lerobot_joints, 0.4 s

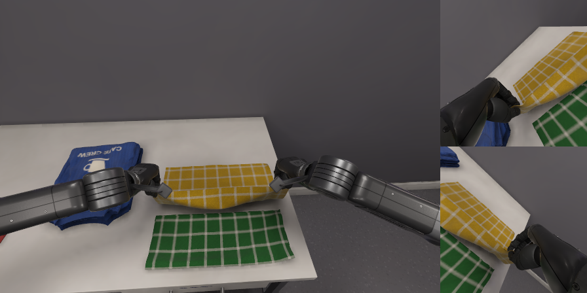R joints 37 57 -52 130 31 -75 55, 411 -203 979, 7 1 -100, 99 14 7, 0, tips 15 44 122, 21 55 126, 4 53 124, -13 49 122, -28 50 109. L joints 60 55 -81 128 29 -73 71, 415 169 971, 7 0 -100, -99 13 -7, 0, tips 14 -37 125, 20 -52 126, 4 -48 126, -12 -47 122, -27 -49 109. Torso joints 390. Base. Head -3 45. Camera 73 -4 1485, 71 -4 -70, -5 -100 0
{"right_j1.pos": 37.4, "right_j2.pos": 56.8, "right_j3.pos": -51.9, "right_j4.pos": 129.8, "right_j5.pos": 30.9, "right_j6.pos": -75.0, "right_j7.pos": 55.2, "right_grip.pos": 0, "right_thumb_x.pos": 15.0, "right_thumb_y.pos": 44.2, "right_thumb_z.pos": 122.2, "right_index_x.pos": 21.2, "right_index_y.pos": 54.7, "right_index_z.pos": 125.8, "right_middle_x.pos": 3.8, "right_middle_y.pos": 53.1, "right_middle_z.pos": 124.1, "right_ring_x.pos": -12.7, "right_ring_y.pos": 48.8, "right_ring_z.pos": 121.8, "right_little_x.pos": -27.9, "right_little_y.pos": 50.3, "right_little_z.pos": 109.4, "left_j1.pos": 60.4, "left_j2.pos": 55.2, "left_j3.pos": -80.6, "left_j4.pos": 128.4, "left_j5.pos": 29.0, "left_j6.pos": -72.6, "left_j7.pos": 71.1, "left_grip.pos": 0, "left_thumb_x.pos": 14.0, "left_thumb_y.pos": -37.3, "left_thumb_z.pos": 125.4, "left_index_x.pos": 20.1, "left_index_y.pos": -51.6, "left_index_z.pos": 125.9, "left_middle_x.pos": 4.4, "left_middle_y.pos": -48.4, "left_middle_z.pos": 126.4, "left_ring_x.pos": -12.5, "left_ring_y.pos": -46.9, "left_ring_z.pos": 121.8, "left_little_x.pos": -27.3, "left_little_y.pos": -48.7, "left_little_z.pos": 109.0, "t1.pos": 390.4, "forward.pos": 0.0, "left.pos": 0.0, "turn_left.pos": 0.0, "pan.pos": -2.9, "tilt.pos": 44.7}

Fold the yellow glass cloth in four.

{"right_j1.pos": 37.4, "right_j2.pos": 56.7, "right_j3.pos": -51.9, "right_j4.pos": 129.8, "right_j5.pos": 31.0, "right_j6.pos": -75.0, "right_j7.pos": 55.2, "right_grip.pos": 0, "right_thumb_x.pos": 16.9, "right_thumb_y.pos": 54.2, "right_thumb_z.pos": 118.6, "right_index_x.pos": 20.2, "right_index_y.pos": 44.1, "right_index_z.pos": 121.3, "right_middle_x.pos": 3.9, "right_middle_y.pos": 51.0, "right_middle_z.pos": 123.2, "right_ring_x.pos": -12.7, "right_ring_y.pos": 49.1, "right_ring_z.pos": 121.8, "right_little_x.pos": -27.9, "right_little_y.pos": 50.3, "right_little_z.pos": 109.4, "left_j1.pos": 60.5, "left_j2.pos": 55.1, "left_j3.pos": -80.5, "left_j4.pos": 128.1, "left_j5.pos": 29.2, "left_j6.pos": -72.5, "left_j7.pos": 70.9, "left_grip.pos": 0, "left_thumb_x.pos": 17.2, "left_thumb_y.pos": -60.2, "left_thumb_z.pos": 116.8, "left_index_x.pos": 19.6, "left_index_y.pos": -39.6, "left_index_z.pos": 121.7, "left_middle_x.pos": 4.8, "left_middle_y.pos": -41.6, "left_middle_z.pos": 122.8, "left_ring_x.pos": -12.5, "left_ring_y.pos": -47.5, "left_ring_z.pos": 121.8, "left_little_x.pos": -27.2, "left_little_y.pos": -48.7, "left_little_z.pos": 109.0, "t1.pos": 390.4, "forward.pos": -0.1, "left.pos": 0.0, "turn_left.pos": 0.0, "pan.pos": -2.9, "tilt.pos": 44.8}
